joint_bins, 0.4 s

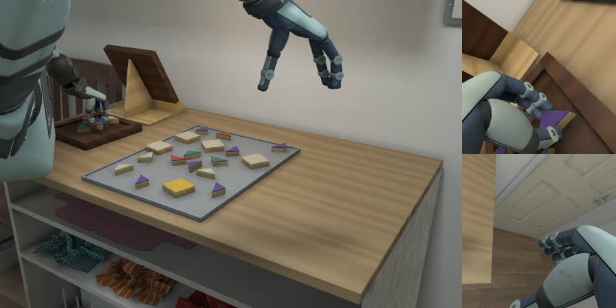R joints 157 46 55 108 72 -16 -32, 481 -250 337, 0 0 -100, 100 0 0, 81, tips 13 -10 103, 18 89 104, 3 90 105, -11 90 102. L joints 149 41 -81 130 -52 19 -49, 220 532 52, 1 -2 -100, -82 -57 0, 17, tips 13 -23 104, 20 -53 105, 5 -54 105, -8 -35 51. Torso joints 686. Base. Camera 196 -854 499, 28 88 -38, 96 -30 0

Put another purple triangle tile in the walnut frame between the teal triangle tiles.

128 128 128 128 128 128 128 255 128 128 128 128 128 128 128 128 128 128 128 128 126 137 134 124 130 133 125 7 128 128 128 128 128 128 128 128 128 128 128 128 128 128 128 128
